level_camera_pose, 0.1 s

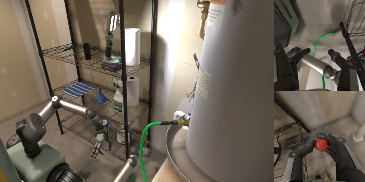R 84 1131 1046, 45 63 63, 68 21 -70, 14, tips 0 -16 144, 23 2 142, 0 16 145, -23 14 146. L -231 1018 937, 23 90 -36, 74 8 67, 50, tips 0 34 145, 23 -101 131, 0 -33 146, -23 -102 130. Camera 1355, 0 48 88, 100 0 0
R521783511545563563568521430014t500500500i500500500m500500500r500500500 L442755484523590464574508567050t500500500i500500500m500500500r500500500

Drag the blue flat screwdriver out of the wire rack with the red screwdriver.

R515786503553558563571510431000t500514494i500499500m500484493r500487494 L443758483524589461575508565050i500498498m500499500
